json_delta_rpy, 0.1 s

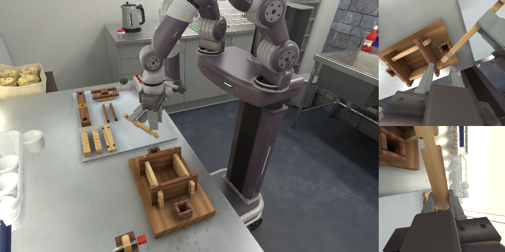R 491 -47 143, 87 28 -41, 39 11 91, 31. L 459 83 204, -1 1 -100, -66 -75 0, 36. Base. Camera 714 712 673, -43 -69 -58, -86 50 4

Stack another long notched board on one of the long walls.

{"right": {"position": {"x": -4.2, "y": 12.2, "z": 7.4}, "rotation": {"roll": 1.9, "pitch": -5.1, "yaw": 1.3}, "grip": 0.00}, "left": {"position": {"x": -0.1, "y": -7.7, "z": 2.9}, "rotation": {"roll": 0.0, "pitch": 0.0, "yaw": -5.4}}}
